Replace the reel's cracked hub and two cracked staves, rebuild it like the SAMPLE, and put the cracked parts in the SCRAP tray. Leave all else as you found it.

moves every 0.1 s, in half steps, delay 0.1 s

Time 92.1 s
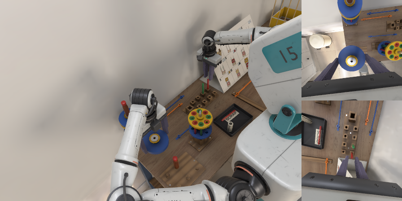C549 R542739481500600500433500574025e606657444 L471698360500600500573500569105e457648288

R500522500
R500518500
R500510500
hold
hold
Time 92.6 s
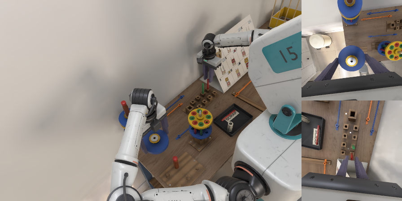C549 R542743481500600500433500574025e606659444 L471698360500600500573500569105e457648288

R500500500500500500474
hold
hold
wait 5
R500484500
R500466500
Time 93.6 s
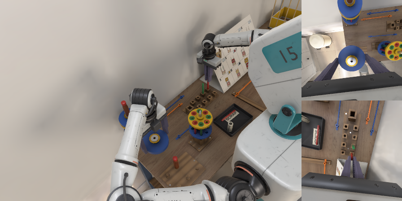C549 R542743481500600500433500574008e606659444 L471698360500600500573500569105e457648288

R500452500
R500444500e500468491
R500426500
R500406500
R498394499
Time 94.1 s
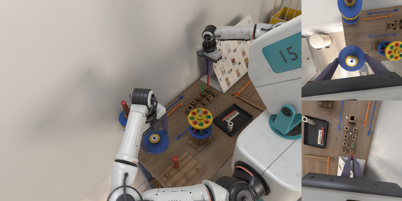C549 R542729481500600500433500575008e606652442 L471698360500600500573500569105e457648288

R498392495501498498500
R494394484
R492398470
R486410447
R480426426
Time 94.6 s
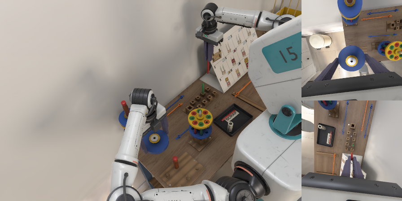C549 R541700477500600501433500574008e604641437 L471698360500600500573500569105e457648288

R476444411498498499500e504454473
R473456403
R473464398
R473464398
R473464398
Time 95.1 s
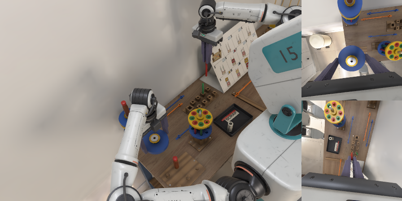C549 R534684450500600501432500573008e605627429 L471698360500600500573500569105e457648288

R473464398
R476468398e487468463
R480474395
R485480393500498500500
R488488392
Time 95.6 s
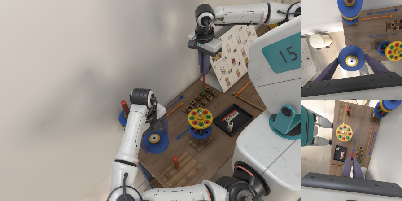C549 R527675422500600501432500573008e601619419 L471698360500600500573500569105e457648288

R493494390
R497500392497500501500e492476465
R498506408
R499512428
R498528457
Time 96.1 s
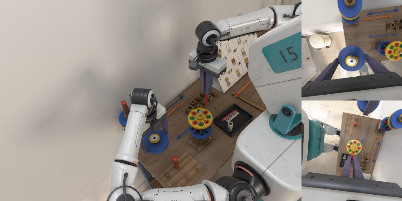C549 R526675394500600501432500573008e598614411 L471698359500600500573500569105e457648288

R501542480
R500548496
R500548500
R500544500e497506505
R500534500
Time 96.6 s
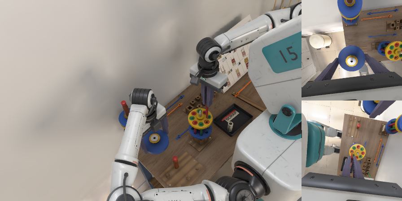C549 R526687390500600500432500573008e597616413 L471698360500600500573500569105e457648288

R500518500500498500500
hold
hold
hold
R500506500
R501512503
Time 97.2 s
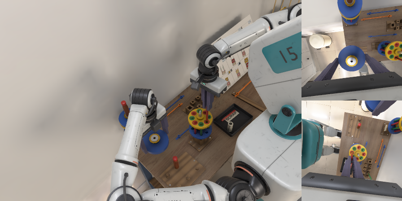C549 R526690390500600500431500572008e597616413 L471698360500600500573500569105e457648288

R501516503
R500518500
R500526500
R500536500
R500542500
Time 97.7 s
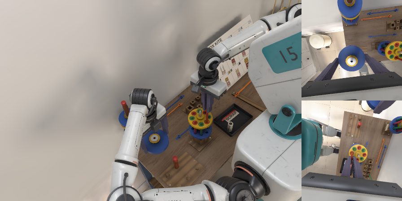C549 R526695390500600500431500572008e596617414 L471698360500600500573500569105e457648288

R500546500
R500548500
R499548502e490508502
R497542501
R500536500
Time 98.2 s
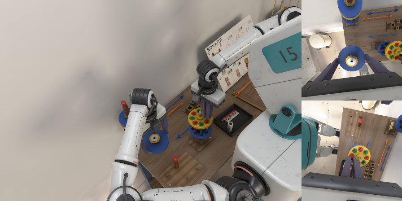C549 R526708390500600500431500572008e593620416 L471698360500600500573500569105e457648288

R500528500
R500520500
R500516500
R500514500
hold
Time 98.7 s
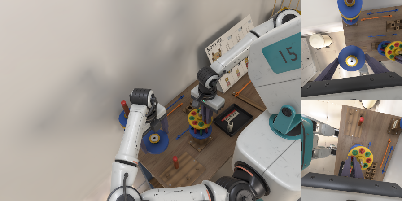C549 R526715390500600500431500572008e591623417 L471698360500600500573500569105e457648288

R500502500
hold
hold
R500500500500500500510
R500500500500500500507
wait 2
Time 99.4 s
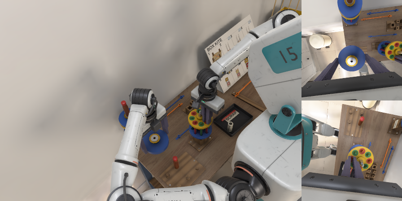C549 R526716390500600500431500572008e591623417 L471698360500600500573500569105e457648288

hold
hold
R500498500
R500484500
R500462500
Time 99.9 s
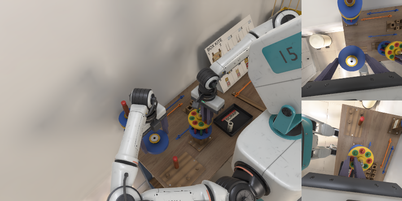C549 R526716390500600500431500572015e591623417 L471698360500600500573500569105e457648288

R500438500500502500500
R501424503500504500500
R502438505500516500500
R504466506500528500500e514478485
R505486509500534500500
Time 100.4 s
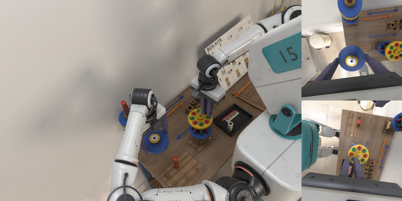C549 R526701391500600500435500576015e596619416 L471698360500600500573500569105e457648288

R504492511500536500500
R506496512500536500500
R504498511500536500500
R505500509500536500500
R505500509500536500500
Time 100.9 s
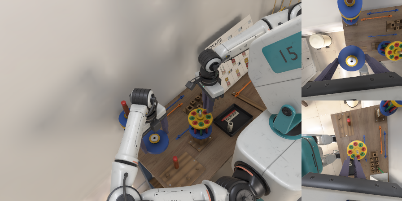C549 R527698394500600500467500594015e599615413 L471698360500600500573500569105e457648288

R505500509500534500500
R505504509500534500500e504490487
R505512509501532498500e502490486
R503522508500526500500
R502540505500516500500
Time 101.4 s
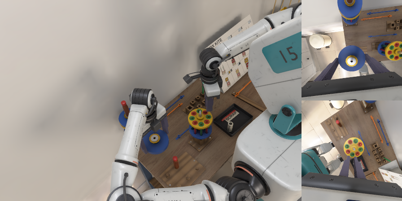C549 R528699396500600500496500600015e600613410 L471698360500600500573500569105e457648288

R502554501
R500552500
R500538500
R500520500
hold
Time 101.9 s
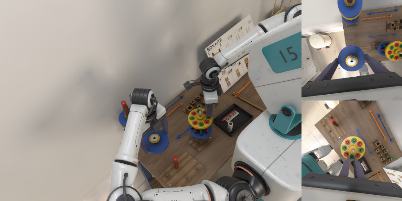C549 R529712397500600500503500600015e596615412 L471698360500600500573500569105e457648288

R500500500
hold
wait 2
R501508498500498500500
R501516498500496500500
R500518500
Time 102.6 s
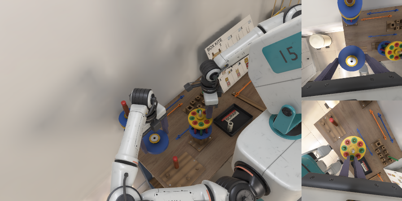C549 R529713397500600500502500600015e596615412 L471698360500600500573500569105e457648288

R500516500
hold
R500502500
hold
R500500500500500500484
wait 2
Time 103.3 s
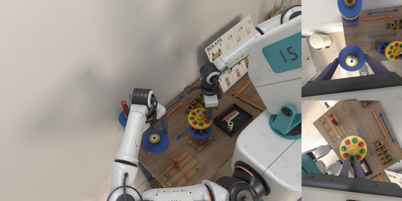C549 R529716397500600500501500600015e595616412 L471698360500600500573500569105e457648288

hold
hold
hold
hold
hold
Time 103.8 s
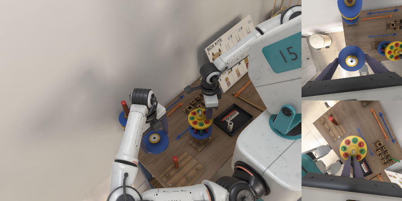C549 R529716397500600500501500600009e595616412 L471698360500600500573500569105e457648288

R500490500
R500478500
R500468500
R500462500
R500444500e518484486
R500426500e521480484
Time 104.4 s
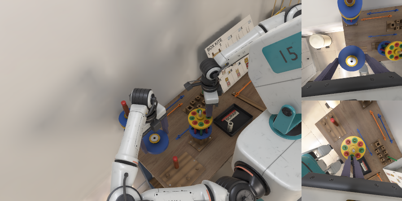C549 R529708397500600500501500600009e598614411 L471698360500600500573500569105e457648288

R500416500
R501416503
R510424507498496504500
R521440517494494508500
R537470529488488516500
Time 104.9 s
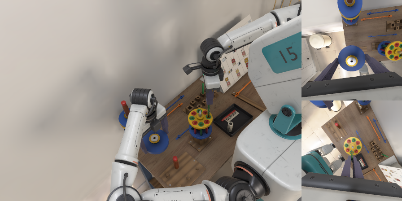C549 R529688397499600500500500600009e604611409 L471698360500600500573500569105e457648288

R550500539484484524500e605522559
R557520543483482525500e616538564
R559528544485482526500e616554564
R558542546485482526500e615572560
R558554546485484526500e614586550
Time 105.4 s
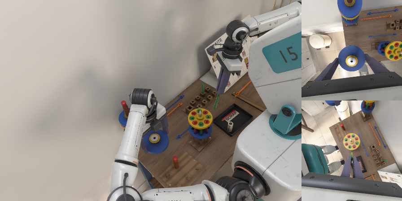C549 R543688407479597485484512598009e632618425 L471698360500600500573500569105e457648288

R559564544487484527500e610598539
R559566544490486526500e606604524
R557568543490486526500e600616513
R557568543490486526500e591620499
R554570544491486527500e580612485
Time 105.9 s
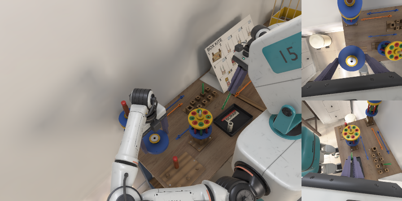C549 R558705419458585469466517592009e662646434 L471698360500600500573500569105e457648288

R548574539492486530500e568594473
R537578529492486531500
R527582522493488532500
R519584516493488532500
R514584511495488533500
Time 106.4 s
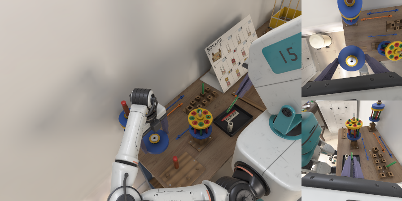C549 R570725428441567455450513586009e678670428 L471698360500600500573500569105e457648288

R512582508496490531500
R512574508497492530500e481526515 Le499500502
R509554509498494523500
R506536505499496515500
R502518501
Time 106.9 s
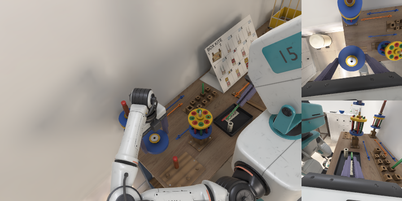C549 R573745431429546447441502581009e675676431 L471698360500600500573500569105e457648288

hold
hold
hold
R502512501
R502526501
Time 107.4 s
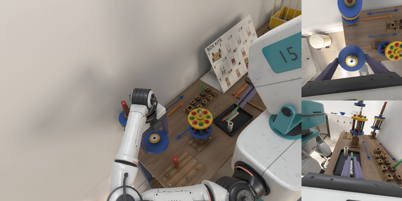C549 R574748431428544447440500580009e674677432 L471698360500600500573500569105e457648288

R500532500
R500530500
R500524500500500500500
R500516500500500500517
hold
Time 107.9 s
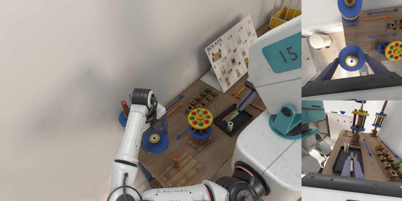C549 R574755431428544446440500580009e671680434 L471698360500600500573500569105e457648288

R500502500500500500500
hold
hold
hold
hold
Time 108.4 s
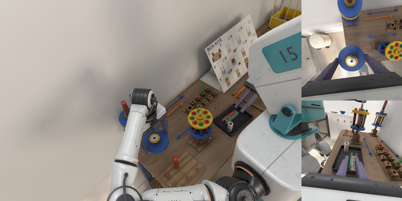C549 R574756431428544446440500580026e671680434 L471698360500600500573500569105e457648288

hold
R500484500504500495500
R502466501510500489500
R503442504515498483500
R503424504518498477500
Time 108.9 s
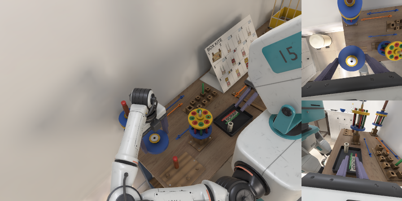C549 R574751431431550448440499580026e675676431 L471698360500600500573500569105e457648288

R495420511522498473500
R487428518523498471500
R474440532523498471500
R462452542523498471500e443452541
R447466555523498471500
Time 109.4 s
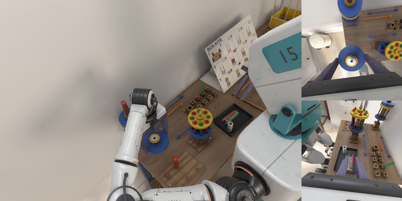C549 R571733436446574459438498579026e675671431 L471698360500600500573500569105e457648288

R437476563523498471500
R431480565523498471500
R430480566525498472500
R431480569525496472500e369448519
R432480572525496472500e363454508
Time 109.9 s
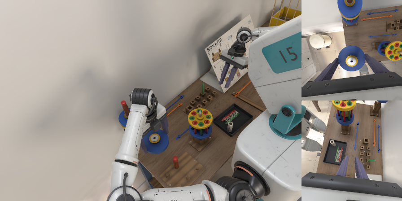C549 R554725452470592477436498577026e645656443 L471698360500600500573500569105e457648288

R431482569525498472500e358466496
R434490564522498473500e358482485
R445512554520498476500
R460538541515498483500
R479562525509498491500
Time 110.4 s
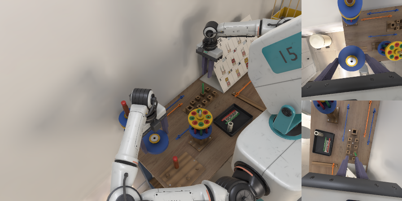C549 R537722470496600496434500575026e608649442 L471698360500600500573500569105e457648288

R494572513
R500562504
R500544500
R501522498
R500508500
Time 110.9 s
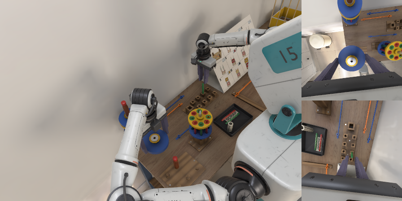C549 R534738473500600499433500574026e601657442 L471698360500600500573500569105e457648288

hold
hold
R498508499501500498500
R498518499
R498522499
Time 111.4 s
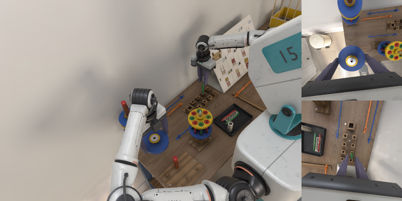C549 R534740473500600500433500574026e600657442 L471698360500600500573500569105e457648288

R501518498
R501510498
hold
hold
R500500500500500500474
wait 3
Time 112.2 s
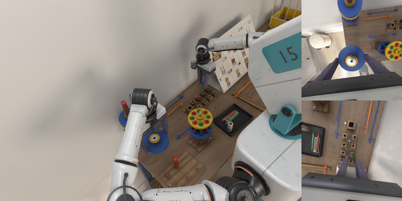C549 R534743473500600500433500574026e600659442 L471698360500600500573500569105e457648288

hold
hold
hold
hold
R500482500
R500464500
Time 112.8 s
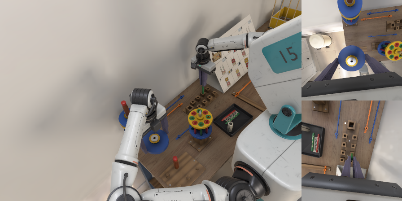C549 R534743473501600500433500574008e600659442 L471698360500600500573500569105e457648288

R500452500500502500500
R500446500500506500500
R499426502500510500500
R500408500500516500500
R499396497500518500500e493452481
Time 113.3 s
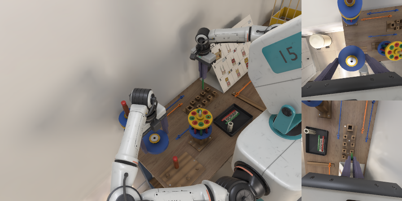C549 R534724473500600500439500579008e601651440 L471698360500600500573500569105e457648288

R497392496500520500500e489452477
R496394485500522500500e489454477
R494400466498522499500e492454474
R490416442501522498500
R485434420501524498500
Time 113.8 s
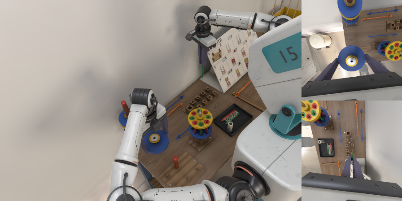C549 R532698468500600500455500589008e599640435 L471698360500600500573500569105e457648288

R481454405500522500500
R482468398498520499500
R482474394498520499500
R480476393497520501500
R483478392497520501500
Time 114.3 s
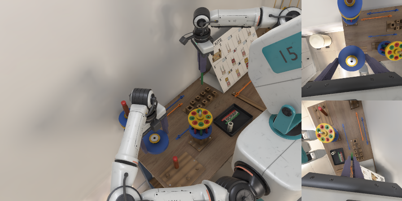C549 R528687441501600501473499596008e601629428 L471698360500600500573500569105e457648288

R489480393498520499500e497464465
R497486392500520500500e500460462
R504492391500520500500e506464465
R511498394498520499500e507470468
R513502404497518501500e508474470
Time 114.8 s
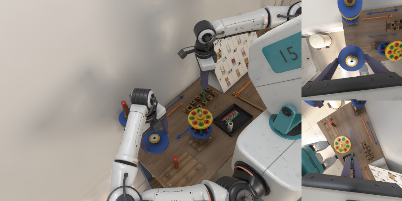C549 R526683411501600501492499600008e601619419 L471698360500600500573500569105e457648288

R510512427497514501500
R508522451498510499500
R505530476
R501530494
R500520500
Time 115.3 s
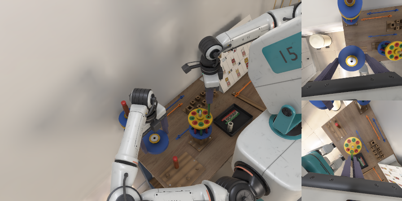C549 R529689396501600500502500600008e601615414 L471698360500600500573500569105e457648288

hold
hold
hold
R502504501
R503510499
R503516499
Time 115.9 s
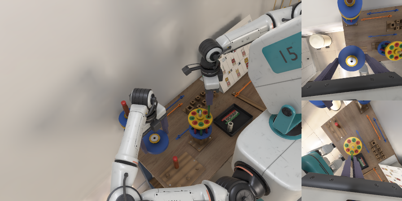C549 R529691397501600500502500600008e601616415 L471698360500600500573500569105e457648288

R501518498
R500526500
R499534502502500501500
R499542502
R500546500
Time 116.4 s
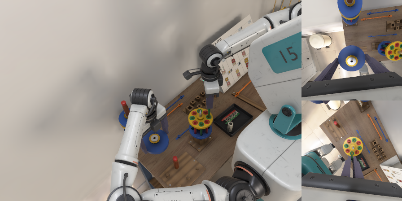C549 R529698397500600501502499600008e600617417 L471698360500600500573500569105e457648288

R499548502e491508505
R499548502499500502500
R497544501
R499538502
R500528500
